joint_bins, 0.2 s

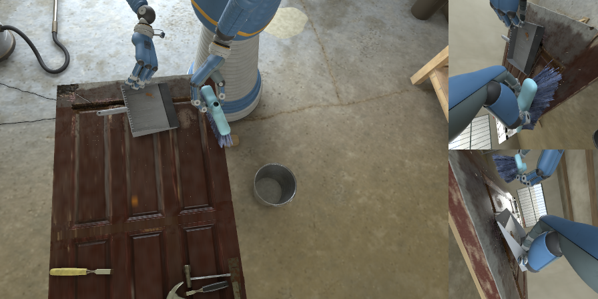R joints 41 43 104 117 -18 41 -149, 673 -72 891, 76 -4 -65, 36 86 36, 0, tips 26 62 196, 36 84 199, 8 88 200, -22 81 193. L joints 127 9 19 136 31 64 -85, 554 292 955, 28 65 -71, -82 55 17, 40, tips 27 -42 198, 37 -107 200, 7 -108 199, -22 -103 194. Torso joints 355. Camera 1079 650 2160, -30 -15 -94, -60 80 6

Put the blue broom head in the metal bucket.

151 131 116 103 149 78 122 0 128 128 128 128 128 128 128 128 128 128 128 128 135 142 118 126 138 119 131 42 128 128 128 128 128 128 128 128 128 128 128 128 128
